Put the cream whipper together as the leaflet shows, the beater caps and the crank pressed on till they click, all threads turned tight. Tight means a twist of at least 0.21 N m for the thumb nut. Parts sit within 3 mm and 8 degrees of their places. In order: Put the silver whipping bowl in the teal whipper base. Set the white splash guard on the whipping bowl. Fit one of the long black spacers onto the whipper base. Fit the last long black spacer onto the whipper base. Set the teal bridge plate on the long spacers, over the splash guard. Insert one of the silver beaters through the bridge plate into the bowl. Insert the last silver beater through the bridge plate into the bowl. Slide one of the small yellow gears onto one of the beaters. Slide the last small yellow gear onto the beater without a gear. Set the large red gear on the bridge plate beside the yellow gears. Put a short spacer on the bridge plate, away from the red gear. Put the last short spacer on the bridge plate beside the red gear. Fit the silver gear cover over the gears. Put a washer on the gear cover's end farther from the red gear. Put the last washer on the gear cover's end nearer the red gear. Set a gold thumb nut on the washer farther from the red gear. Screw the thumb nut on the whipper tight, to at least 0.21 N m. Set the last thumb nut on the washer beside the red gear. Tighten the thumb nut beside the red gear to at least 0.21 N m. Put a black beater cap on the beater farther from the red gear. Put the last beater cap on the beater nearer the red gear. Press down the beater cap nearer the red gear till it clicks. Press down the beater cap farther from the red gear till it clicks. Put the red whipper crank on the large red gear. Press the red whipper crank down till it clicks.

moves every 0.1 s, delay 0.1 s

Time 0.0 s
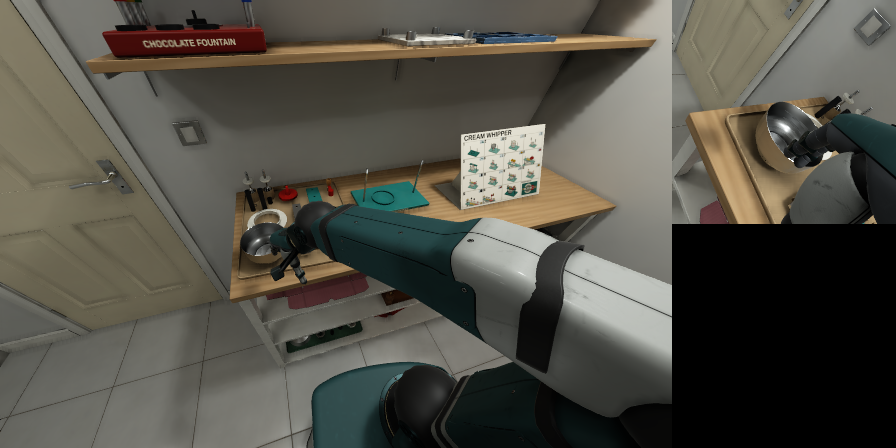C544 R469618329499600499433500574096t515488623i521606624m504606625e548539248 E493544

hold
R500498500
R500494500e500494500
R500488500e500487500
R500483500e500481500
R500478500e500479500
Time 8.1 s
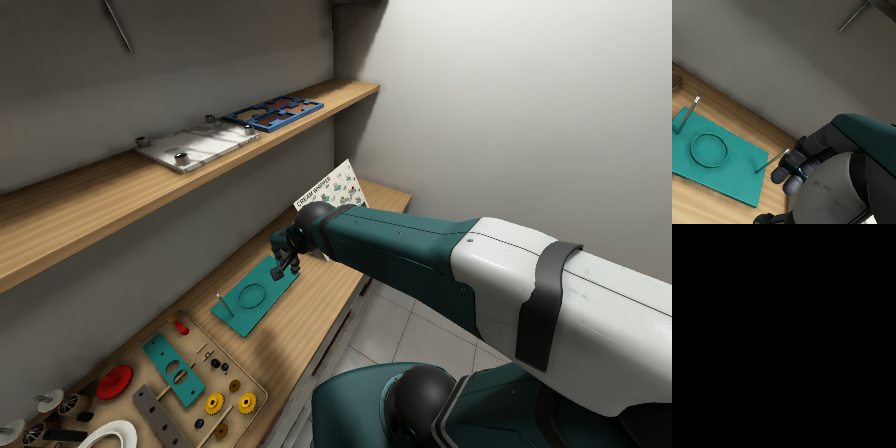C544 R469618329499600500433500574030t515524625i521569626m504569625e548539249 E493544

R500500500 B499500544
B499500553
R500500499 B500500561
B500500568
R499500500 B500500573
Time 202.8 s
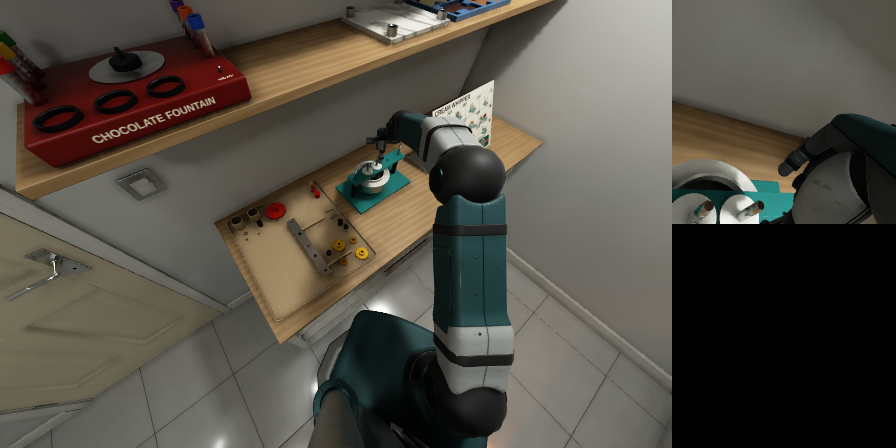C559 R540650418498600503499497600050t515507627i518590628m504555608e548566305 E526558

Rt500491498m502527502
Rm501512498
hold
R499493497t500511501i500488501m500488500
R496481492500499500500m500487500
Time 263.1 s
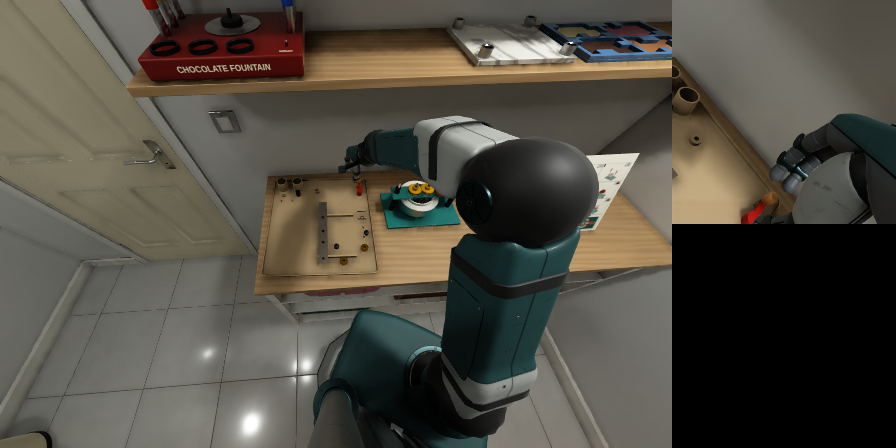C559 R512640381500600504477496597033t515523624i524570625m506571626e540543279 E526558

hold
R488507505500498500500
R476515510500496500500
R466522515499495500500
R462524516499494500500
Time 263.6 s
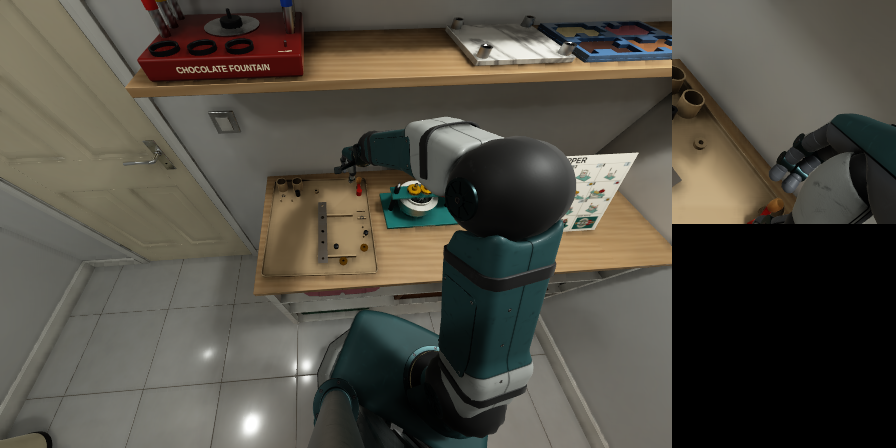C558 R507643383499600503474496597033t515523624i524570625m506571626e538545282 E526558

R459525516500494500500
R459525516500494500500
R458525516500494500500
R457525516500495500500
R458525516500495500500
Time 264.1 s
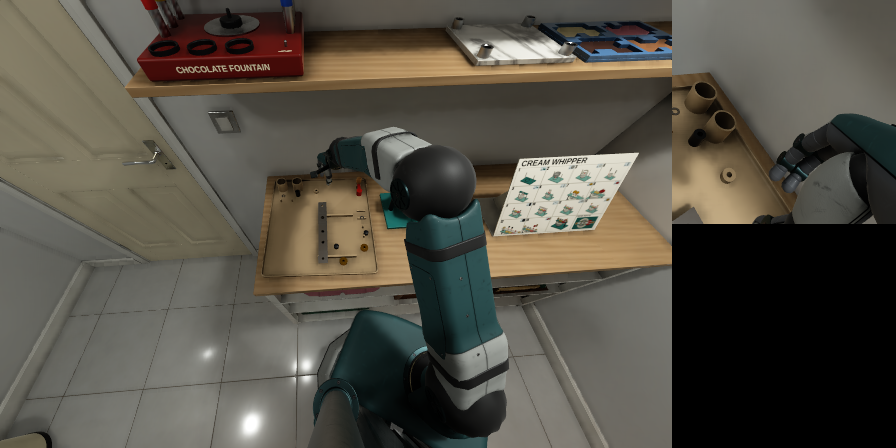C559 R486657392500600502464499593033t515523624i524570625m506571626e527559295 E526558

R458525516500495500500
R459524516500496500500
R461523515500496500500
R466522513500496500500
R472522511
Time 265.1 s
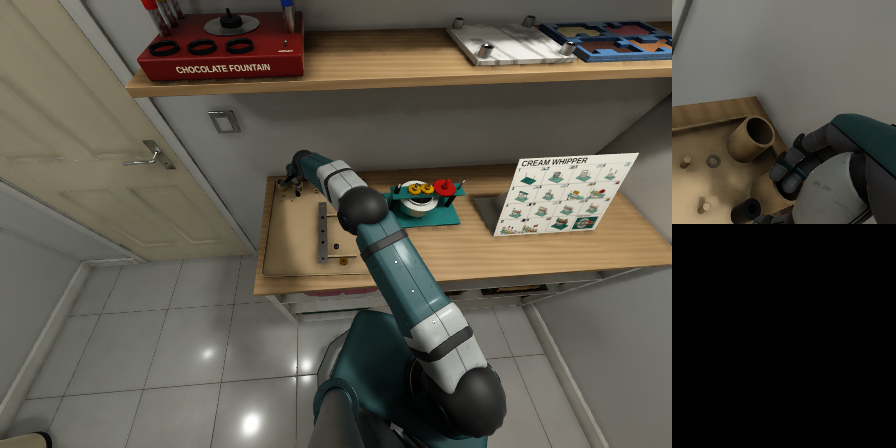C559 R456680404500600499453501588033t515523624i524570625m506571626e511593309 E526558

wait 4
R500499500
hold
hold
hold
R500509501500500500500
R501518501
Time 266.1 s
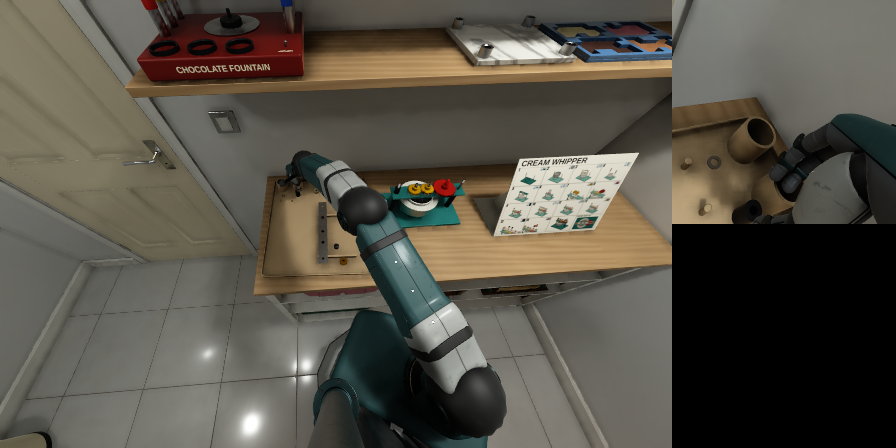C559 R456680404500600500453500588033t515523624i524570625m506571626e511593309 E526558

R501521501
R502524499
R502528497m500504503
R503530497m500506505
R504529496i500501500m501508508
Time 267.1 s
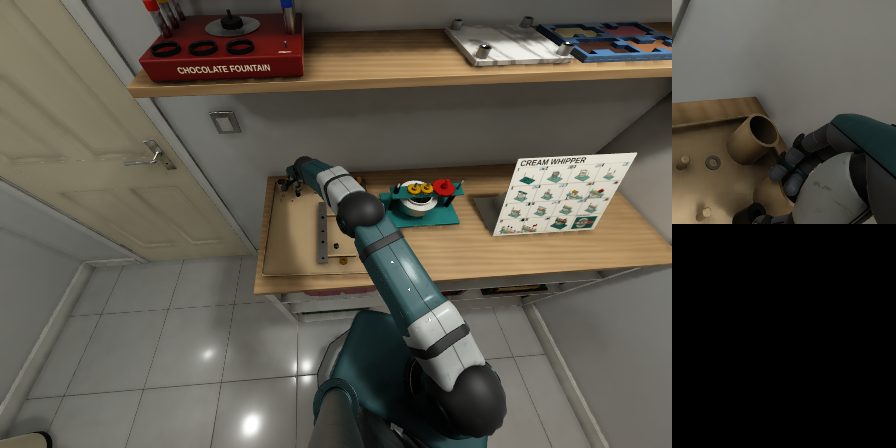C558 R455684408498600504452495588029t515523624i524570625m507565619e510598311 E526558

R504505495
R503498496i499500500m499515509
R502493498i500499500
R500494500m499511503
R498494499m500495496
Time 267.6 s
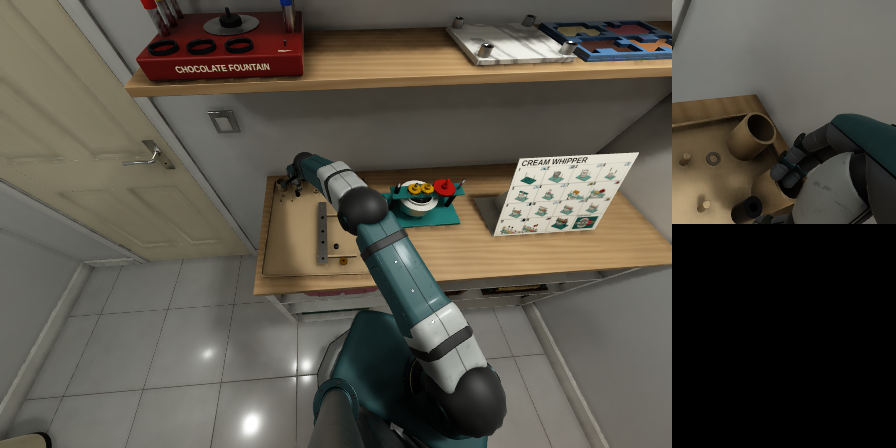C559 R456681404500600500453500588038t515523624i524571625m506580631e511594308 E526558

Rm500491495
hold
Rm500496498
hold
Rt500499500i500501501
Rt500492501i499510502m500491494
Rt500480502i496522502m499480479
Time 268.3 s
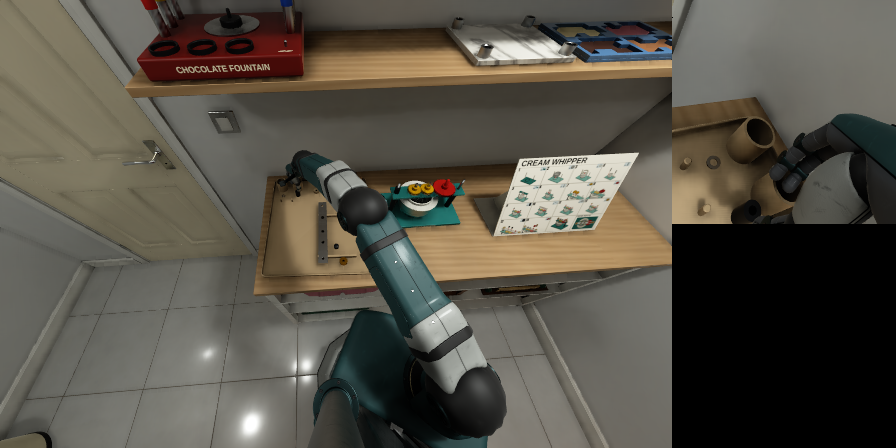C559 R456680404500600500453500588034t515522624i524571625m506571625e511594309 E526558

Rt500471500i493529499m500474460
Rt500473497i493524496m501482461
Ri495513496m501493475
R501500500m501500488
Rm500501494
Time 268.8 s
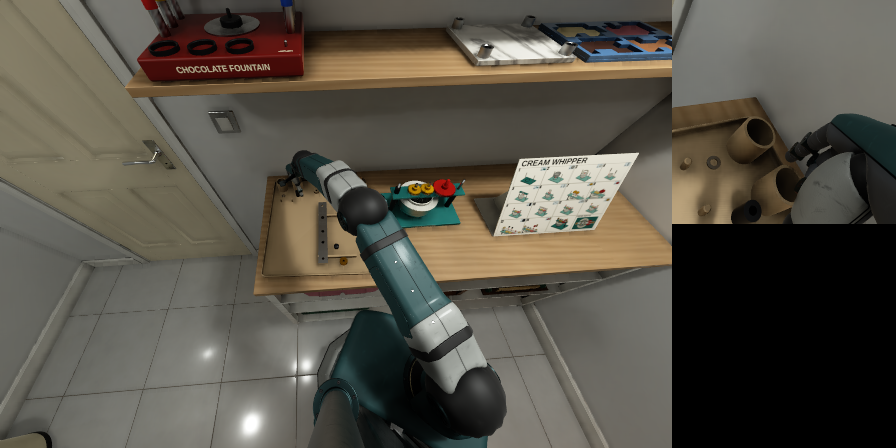C559 R456680404500600500453500588068t515490624i516604624m506543581e511594309 E526558

Rm500500496
hold
hold
R500500500
R500500500501499500500t500508502i499492502
R500500500503495498500t500517502i499481502
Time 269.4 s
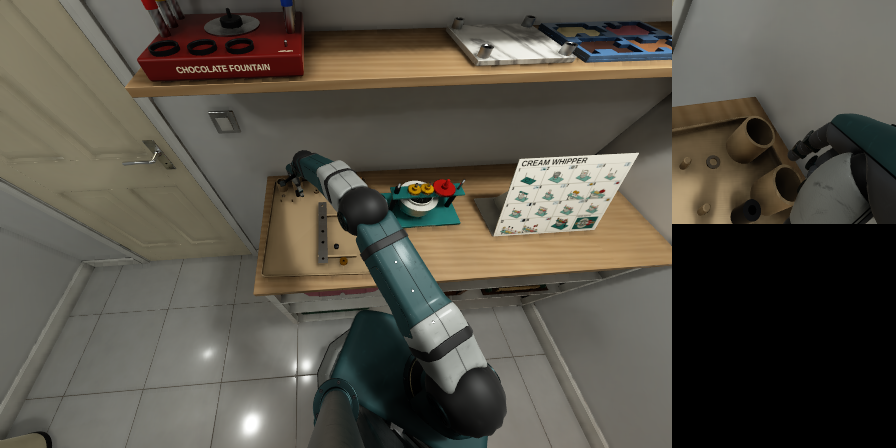C559 R456680404500600500453500588072t515488623i515605624m506543574e511593309 E526558

R499500499505490495500t500516501
R499500498507487493500t500512500i500488500
R499500498507487493500t500510500i501489500
R499500498507487493500t500513500i500489500
R499500499507487493500t500512500i500488500
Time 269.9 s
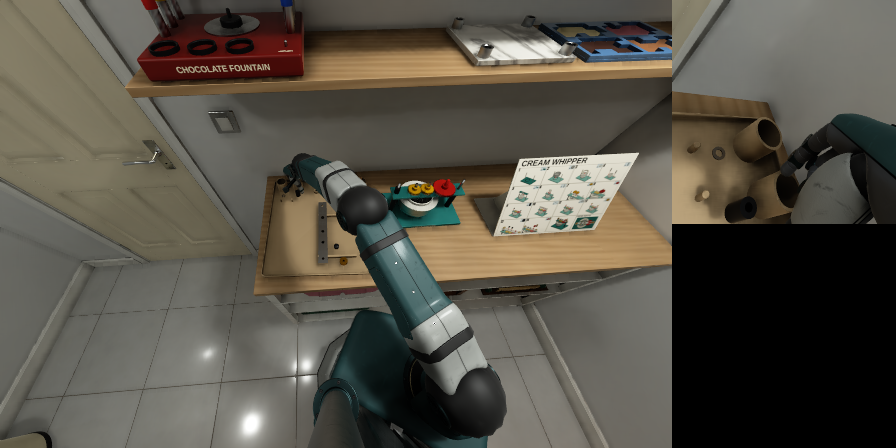C559 R456680404510599512437497577039t515509625i515582626m506543574e511592308 E526558

R499500498508487492500t500510500i500490500
R499500498508487493500t500509500i500494500
R499500498508488493500t500499500
R500501498507488492500t501507498i501489498m500500498
R500501498507488492500t500502499i500496499m500501500
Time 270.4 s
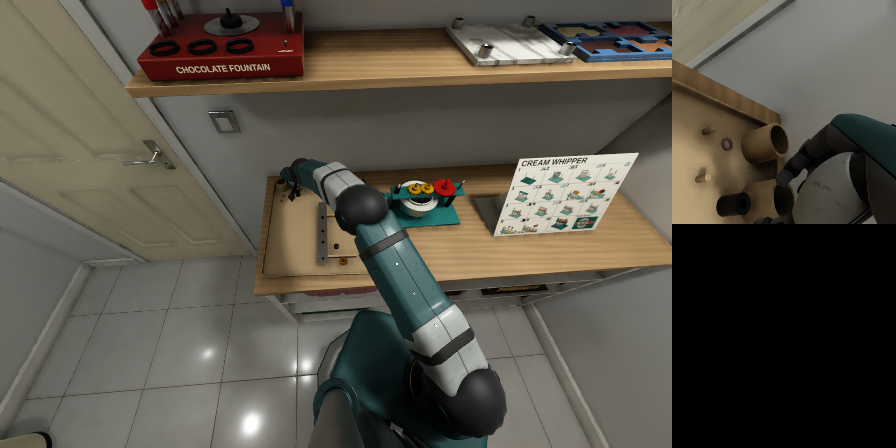C559 R456680404518594529420497560022t515520625i515571626m506543574e510589307 E526558

R499500498508489493500t501512498i501490498m500500499
R500500498505492495500t500500501i500502500m500500501
R500500499t500506499i500495499m500500499
Rt499496501i499507501m500500501
hold
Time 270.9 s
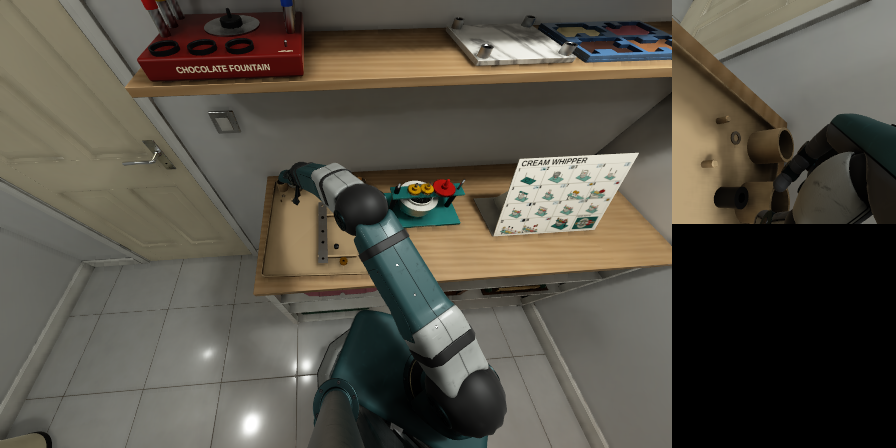C559 R456680404522589540412500548010t516528623i516563624m506543573e510588306 E526558

Rt500494501i500509501
hold
Rt500497500
hold
hold
R501503500
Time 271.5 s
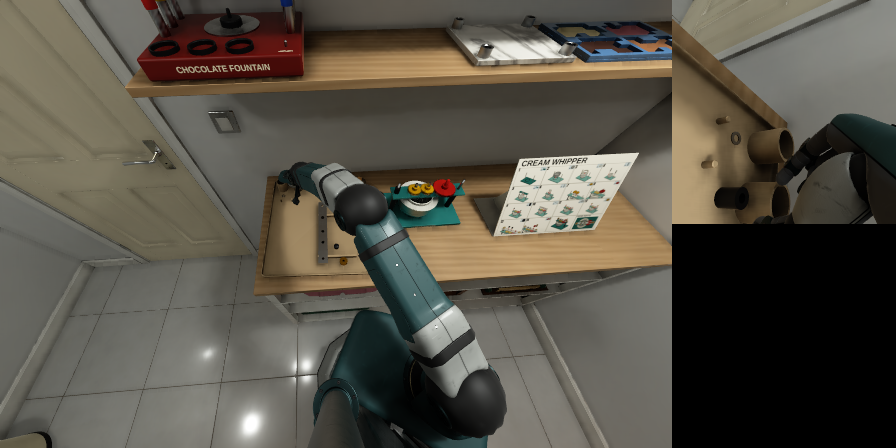C559 R456680404522589540412500548021t515522624i516572625m506543574e510588306 E526558

R501507500
R500508500
R500506500
R500503500
hold
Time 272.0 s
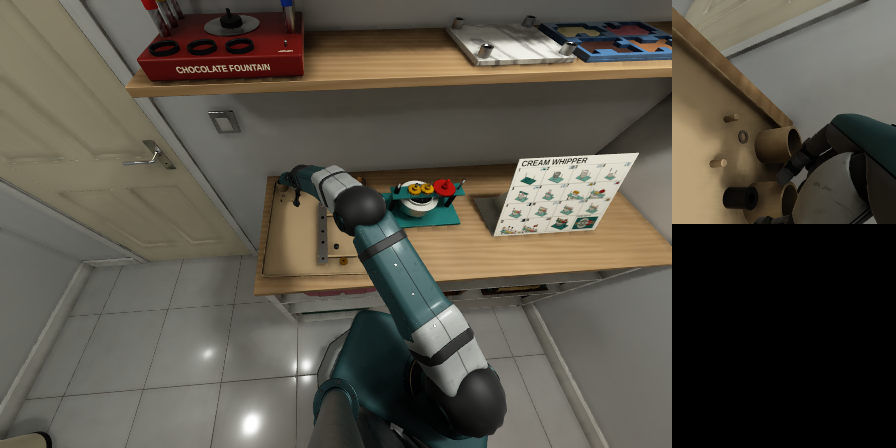C559 R456683404522589540412500548021t515522624i516572625m506543574e509590306 E526558

hold
R501505500
R501511500
R500514500
R500514500
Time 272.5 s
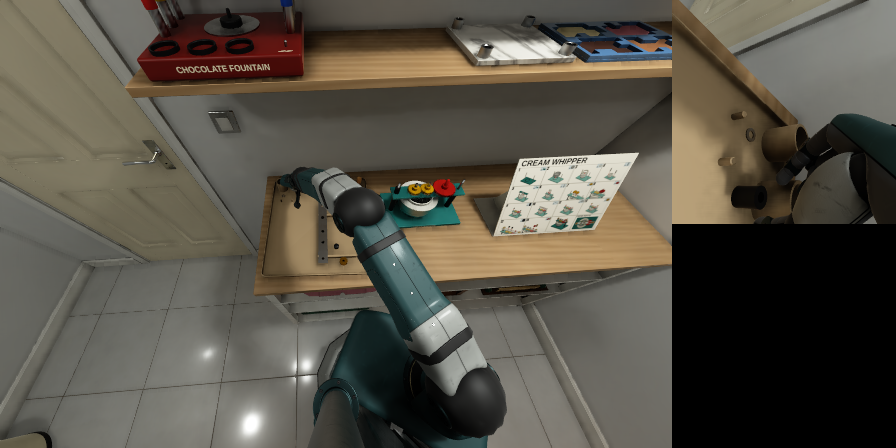C559 R456686404522589539412501548021t515522624i516572625m506543574e509591307 E526558

R500512500
R500510500
R500505500
hold
hold
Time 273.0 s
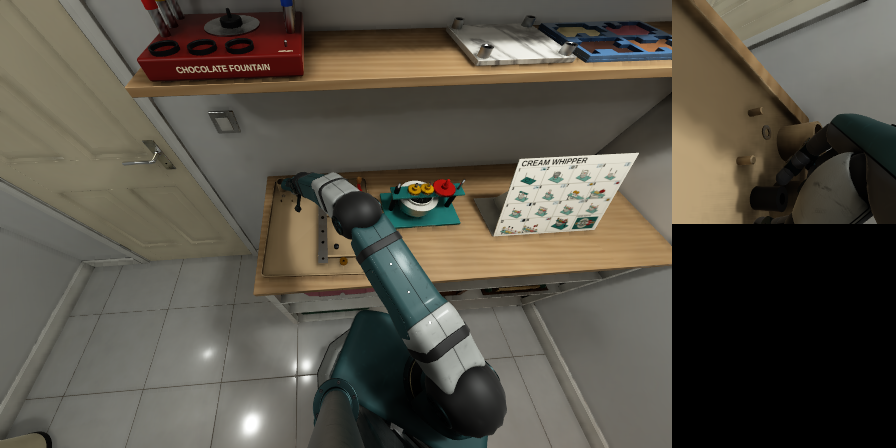C559 R456691404522589540412500548021t515522624i516572625m506543574e508595308 E526558

Rt500505500i499496500
hold
Rt500505500i500496500
Rt500504500i500496500
Rt500504500i500496500
Rt500504500i500496500
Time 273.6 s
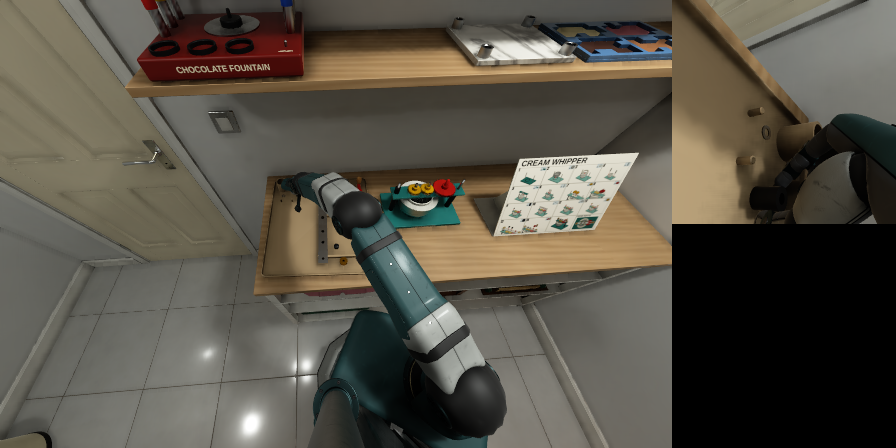C559 R456691404522589540412500548012t515528624i515567625m506543574e508595308 E526558

Rt500504500i500495500
Rt500504500
Rt500504500i501495500
Rt500504499i501496499
Rt501511496i502488496m500500497
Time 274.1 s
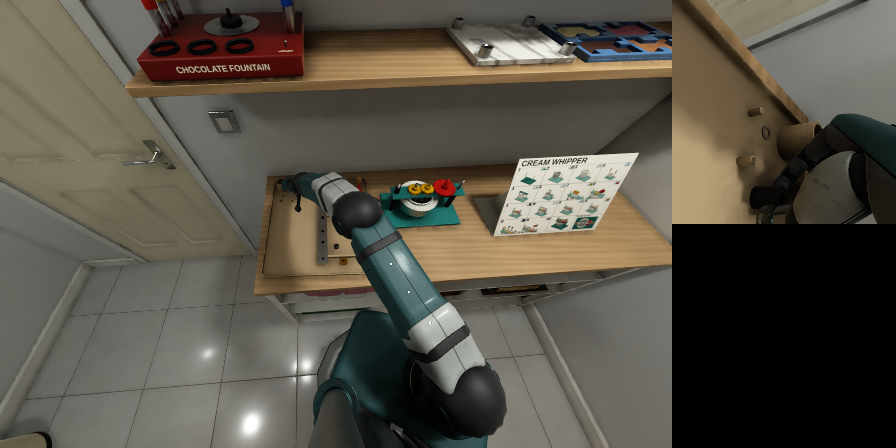C559 R456691404522589540412500548006t515532625i516563626m506543574e508595308 E526558

Rt502518493i503482493
Rt502520493i503481493m500500497
Rt502520493i503480493m500500497
Rt501516495i502483494m500500497
Rt501509497i501490497m500500497
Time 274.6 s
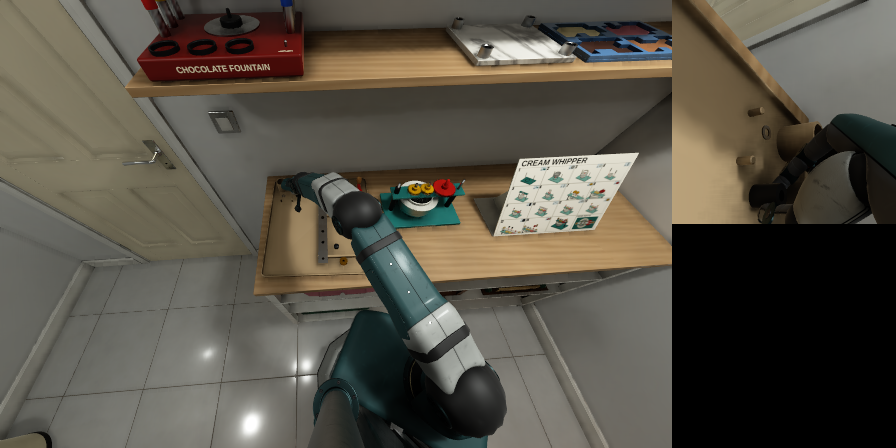C559 R456691404522589540412500548004t516534624i516561625m506544570e508595308 E526558

Ri501491497m500500497
Rm500500497
Rm500500497
hold
Rm500501497
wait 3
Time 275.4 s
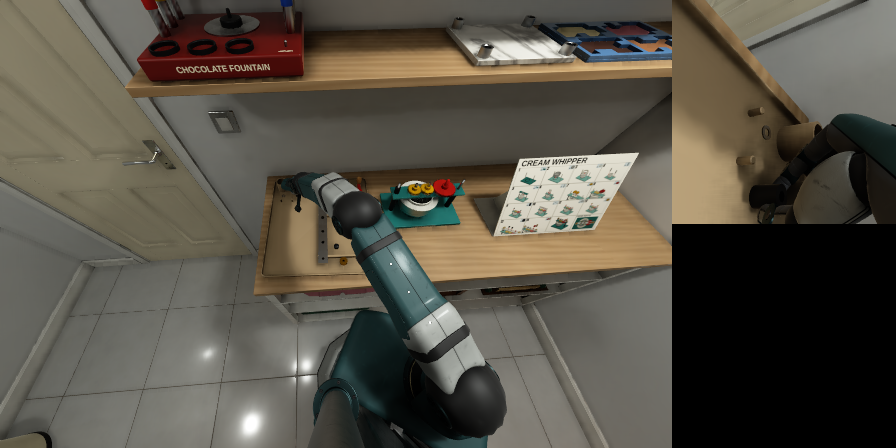C559 R456691404522589540412500548005t516533624i515561625m507545563e508595308 E526558

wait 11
R501488500
R502475500
R508463499500501501500
R516458498500502500500
R528460497500504500500i502490497
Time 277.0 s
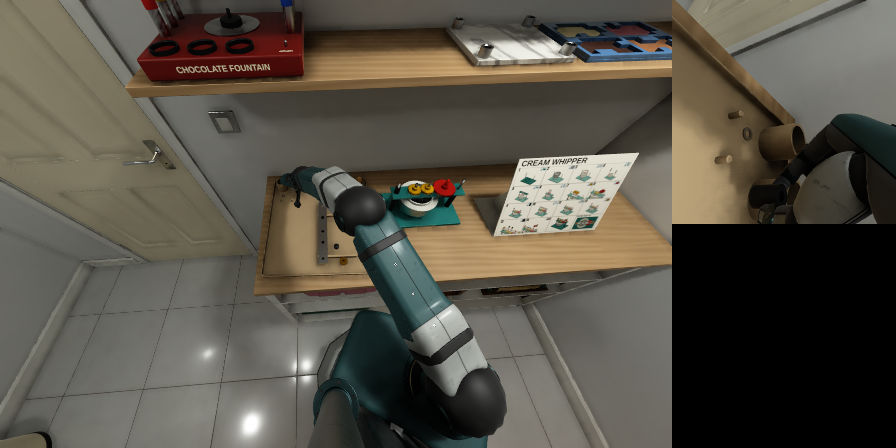C559 R457682404522589540413500549005t516533624i515561625m507545563e510588306 E526558

R540467497500505500500t501513497i502487496
R548476496500506500500t501515496i502485495
R552484495499507500500t502517494i503483493
R554488495499508500500t502520493i503481493
R555490496499508500500t503522492i504479492
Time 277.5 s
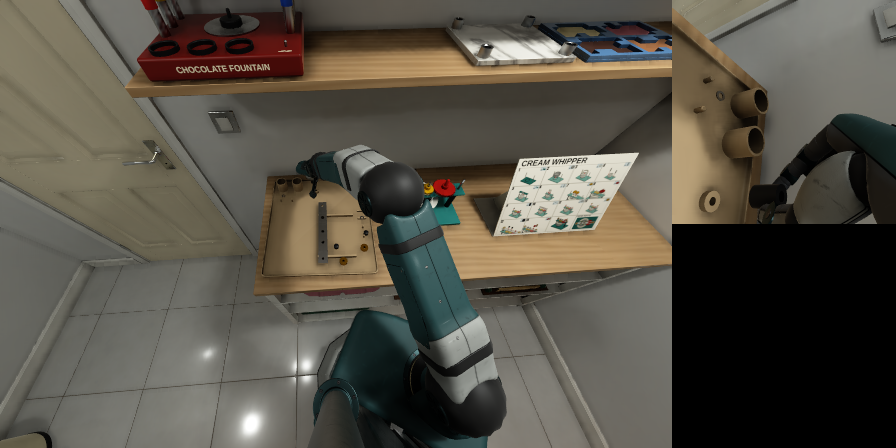C559 R478666402526589538418499557004t515533624i516561625m507545563e520569301 E526558

R556490496499508499500
R556490496500508499500t502521492
R556489496500509500500i502479491
R556489496500509500500
R556489495499509499500
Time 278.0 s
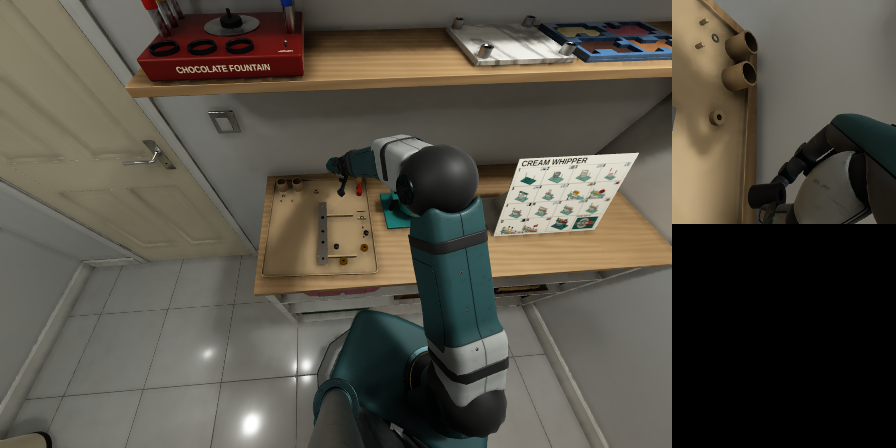C559 R506661399531589534427499569003t515534624i517560625m507545563e533559297 E526558

R556490495499509499500t502515494
R556490496500509500500i502488495
R554490496500509500500t500496503i499506504m500499511
R535493497500506500500t500497503i499505504
R515498499t500499502i500502502
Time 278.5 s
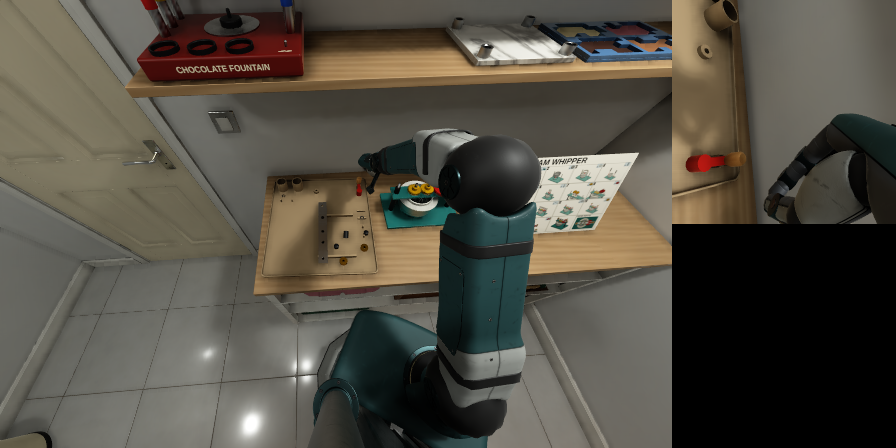C559 R535655396536589528440500580000t515542622i517553623m507544565e544552292 E526558

Rt500503501i501496500
R501500501t500502499i501495499
Rt501511496i502488496m500500499
R500500499t502520491i503480491m500500497
Rt502518493i503483492
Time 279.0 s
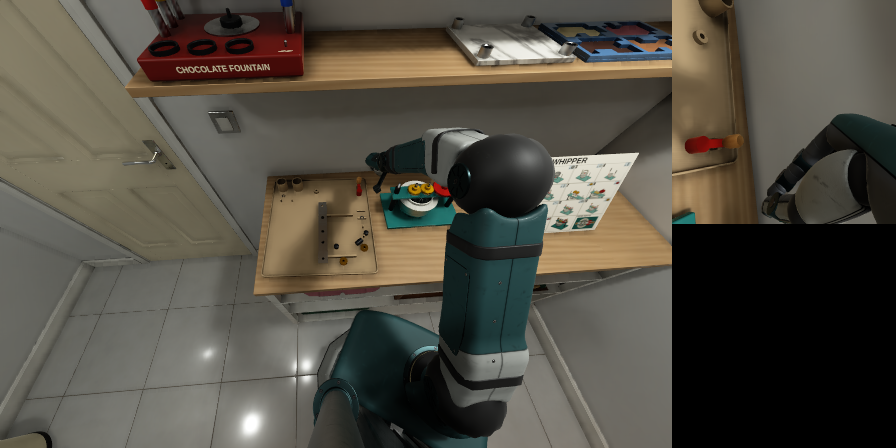C559 R538655396537589527441500581000t515542624i517553625m507544574e545551291 E526558

R496505491501499500500t501511495i501489495
R491511478501497499500t501496499i500504499m500500501
R486517466502494498500t501482501i499517501m500500503
R484520460502493497500t501479501i499520501
R483522458502492497500t500483501
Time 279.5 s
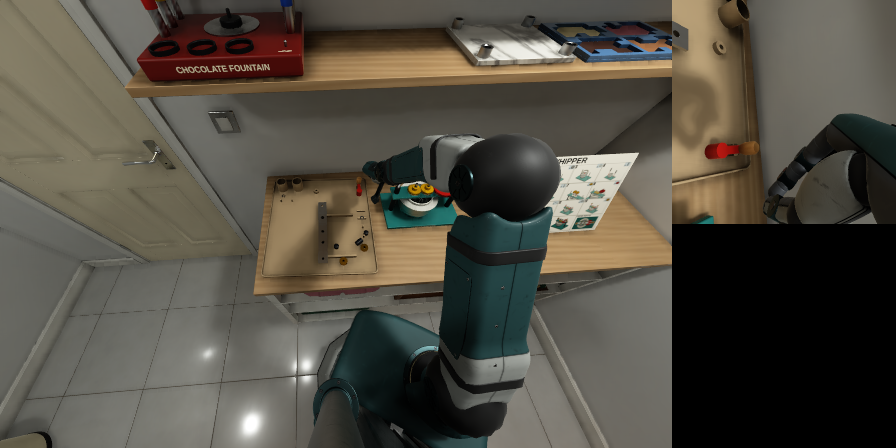C559 R535659387537588530438499578000t515538623i517557624m507544572e544549289 E526558

R482523457502491497500i499507500
R482523456503491497500
R482523456503491497500t500499500
R482523457502491497500t500501500
R482522458502491497500t500501500i500499500
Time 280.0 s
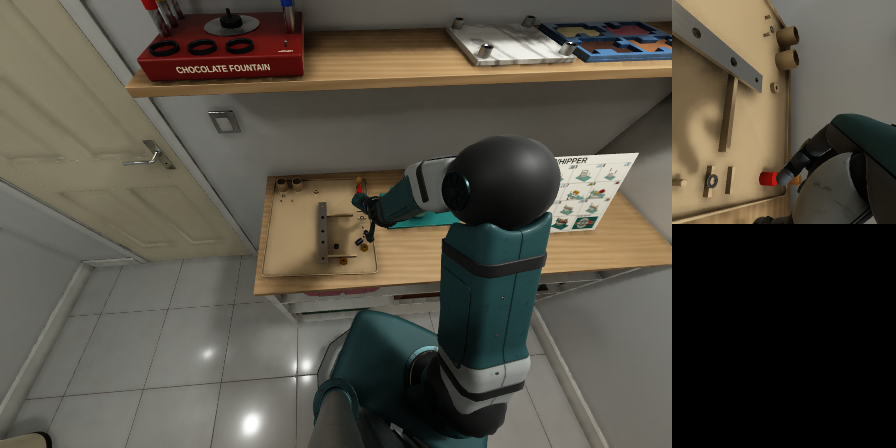C558 R526671365536584541426499567022t515521624i515572626m507544574e539547285 E526558

R484520462502491498500
R486518466502492498500
R488515471502493499500i500499500
R490512476501494499500
R493508484501496499500
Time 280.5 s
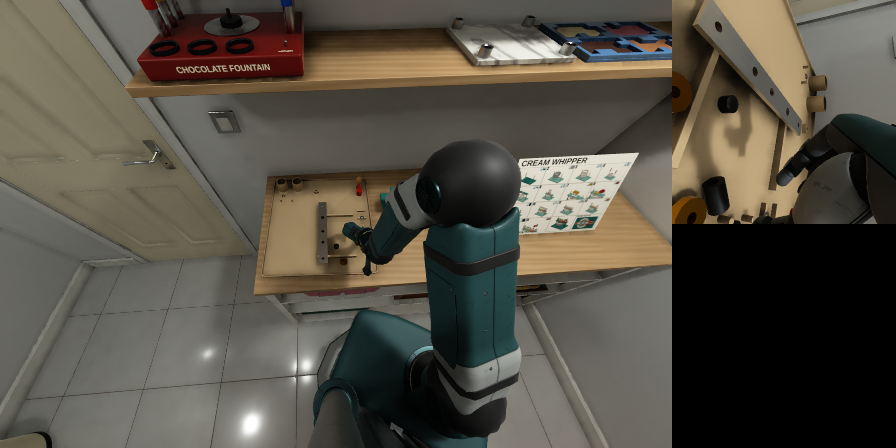C559 R518681346533580550417500555020t515522624i515571626m507544574e533550287 E526558

hold
hold
hold
R500502502
R501504503500501500500
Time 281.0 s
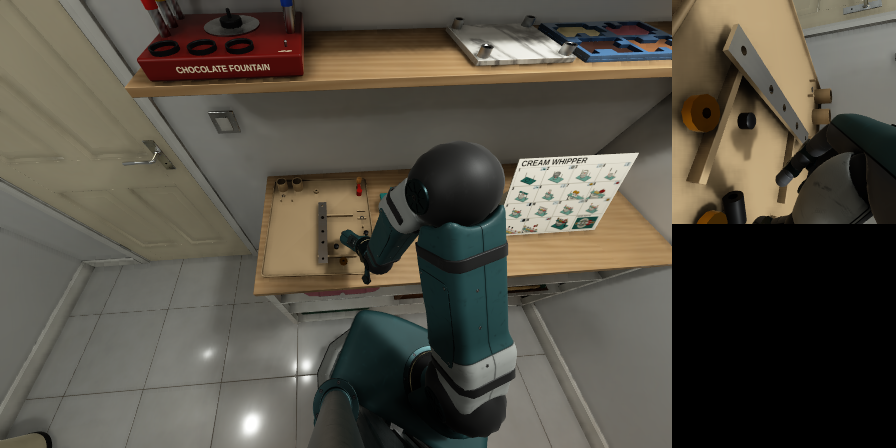C559 R516683342532580552415500552020t515522624i515571626m507544574e531551288 E526558

R501505504
R501505504
R501505504500501500500
R501505504
R501505504
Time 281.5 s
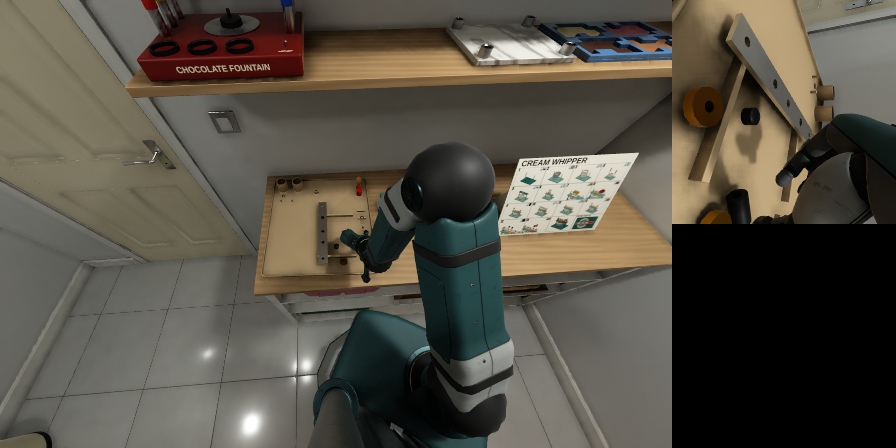C559 R517685344532580551415500553020t515522624i515571626m507544574e531554291 E526558

R501505504500501500500
R501505503
R501506502
R501506501
R501506501
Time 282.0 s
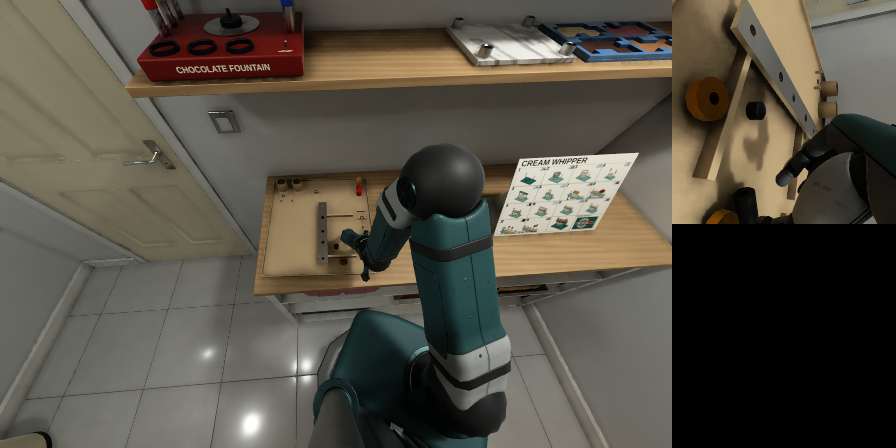C559 R517688346532580551416500554020t515522624i515571626m507544574e530557294 E526558

R501506501
R501506501
R500505502
R498504503
R497504504
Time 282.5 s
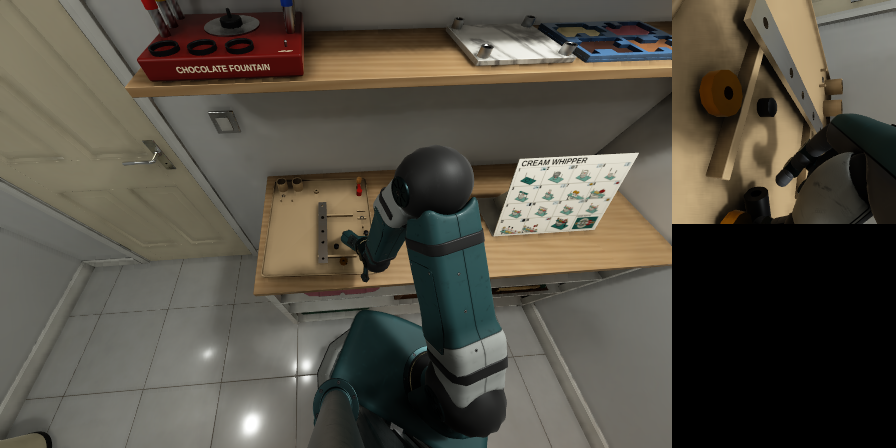C559 R517691346533580551416500554020t515522624i515571626m507544574e530559296 E526558

R496504505t501502501
R495504506
R494505507t502505500
Rt503508500
Rt505511500
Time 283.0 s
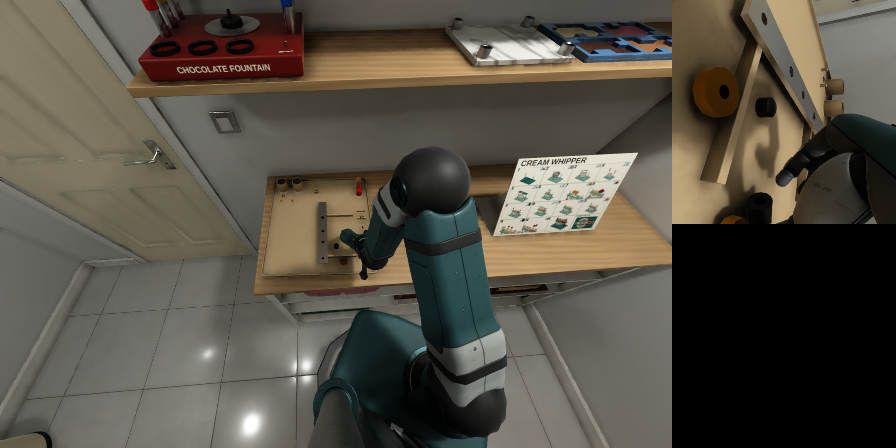C558 R516692349533580551416500554027t512515625i515571626m507544574e529560298 E526558

Rt506514499
R495504502500499501500t508516499
Rt509518498
Rt509519498
Rt510520498
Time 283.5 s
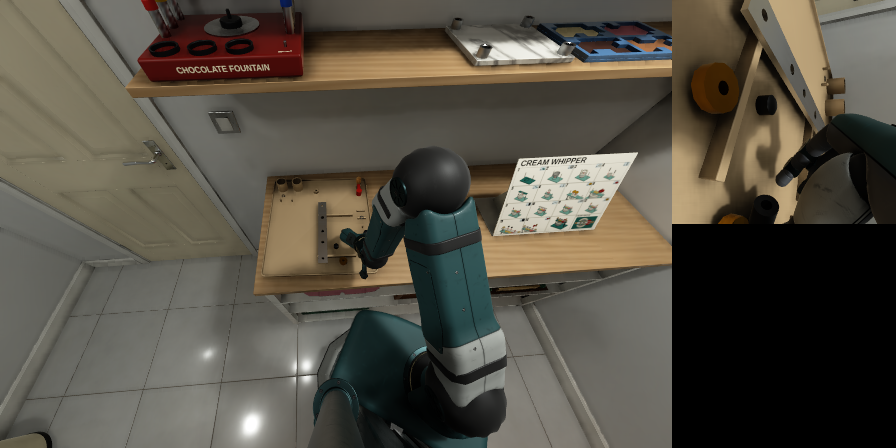C558 R516692349533580550416501554028t511515625i515571626m507544574e529560298 E526558

Rt510521497
Rt510522497
Rt510522496
Rt510522496
Rt509521496
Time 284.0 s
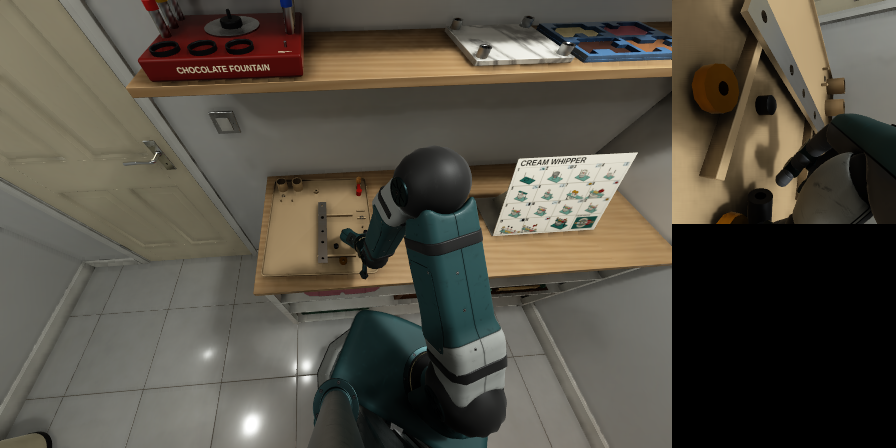C558 R517692349533580550416501554023t514520625i515571626m507544574e529560298 E526558

R493507504
Rt509516497
Rt498493502
Rt496487503
Rt494484503
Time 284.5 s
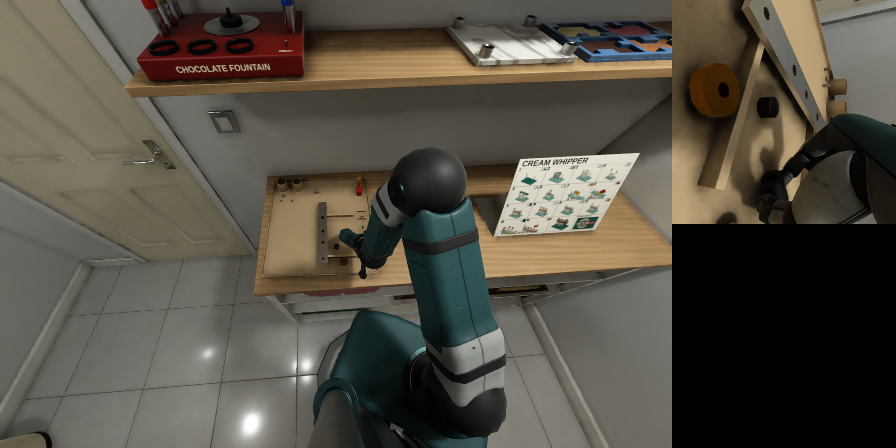C558 R516693349532580550416500554005t521537622i515571626m507544574e529561298 E526558

R499500500500500500500
Rt498496500
R499500499
R495501497500499500500
R493502496500498500500
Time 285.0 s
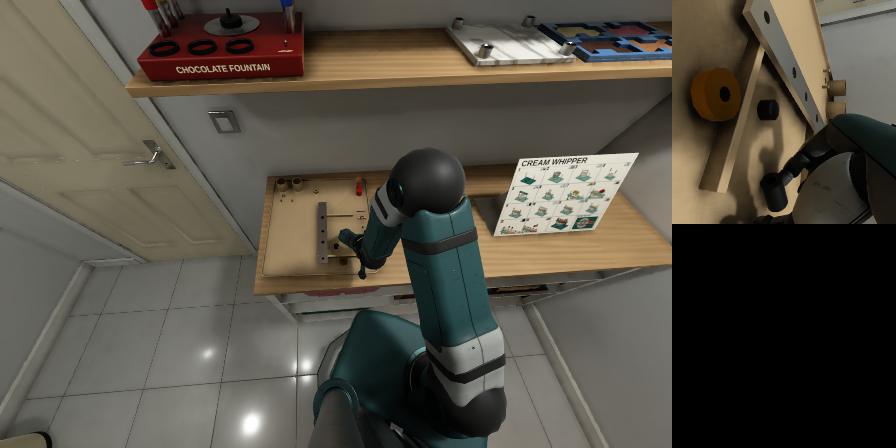C558 R515693349532580551415500553020t515523624i515571626m507544574e528561298 E526558

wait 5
R500501500
hold
hold
Rt500505500i500494500
hold
Ri500494500
